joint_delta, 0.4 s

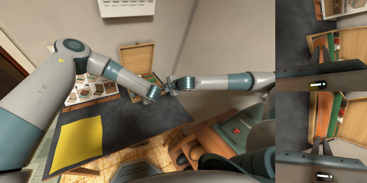R joints 90 67 -109 130 -148 57 -14, 617 -316 98, 70 10 -71, 70 10 70, 13. L joints 101 -9 -117 106 55 -87 41, 589 -120 97, 70 10 -71, 70 10 70, 14. Torso joints 611. Head -11 46. Camera 134 -19 597, 68 -14 -72, -20 -98 0

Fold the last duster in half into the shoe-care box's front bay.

L500502500503499499501500 E500500
